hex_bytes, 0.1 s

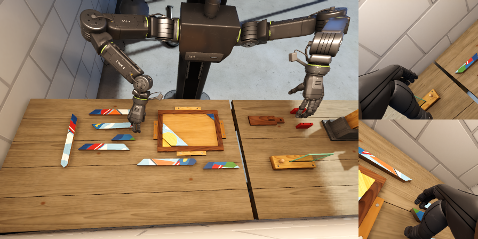R -125 755 377, -2 100 -8, -29 -8 -95, 46, tips 12 10 104, 20 69 105, 5 68 105, -8 34 55, -18 33 50. L 455 514 364, 0 100 0, -1 0 100, 81, tips 13 10 103, 18 -89 104, 3 -90 105, -11 -90 102, -24 -88 86. Base. Camera 826, 6 87 48, 100 -7 0

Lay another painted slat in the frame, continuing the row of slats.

73D7F98028228057726F58008008008008008008008008008008008008008008008058047FD800800800000800800800800800800800800800800800800800800800800800800
